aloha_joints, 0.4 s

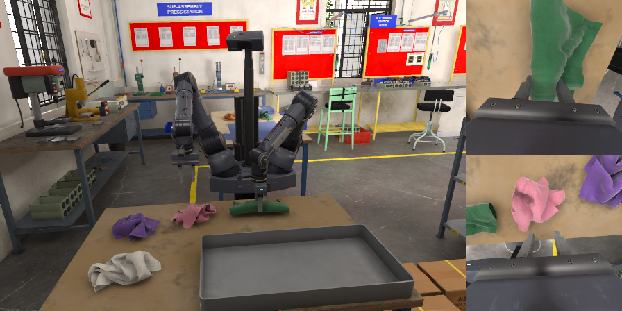R joints 6 7 -5 110 -22 60 -1, 378 -323 166, 0 0 -100, 1 -100 0, 40. L joints -19 51 17 99 -41 51 -28, 419 -19 38, -1 0 -100, -100 2 1, 47. Torso joints 479. Base. Camera 1583 -213 665, -95 7 -32, 8 100 -3
[-0.327, 0.888, 0.300, 1.729, -0.707, 0.889, -0.495, 0.43, 0.104, 0.128, -0.088, 1.921, -0.381, 1.051, -0.017, 0.36, 0.479, 0.000, 0.000, 0.000]

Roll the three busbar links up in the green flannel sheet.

[-0.302, 0.798, 0.309, 1.741, -0.660, 0.941, -0.488, 0.34, 0.104, 0.128, -0.088, 1.921, -0.381, 1.050, -0.016, 0.36, 0.479, 0.000, 0.000, 0.000]
